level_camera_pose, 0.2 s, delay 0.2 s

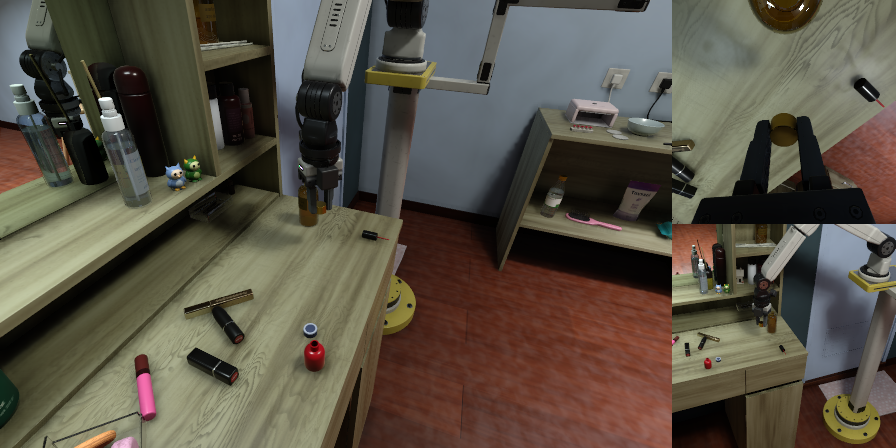R -19 329 554, 1 100 2, 90 -2 44, 21. Camera 425, 2 56 83, 100 -3 0
R495582389501600502590498544021

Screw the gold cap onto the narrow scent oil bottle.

R489573409500600501589499546000
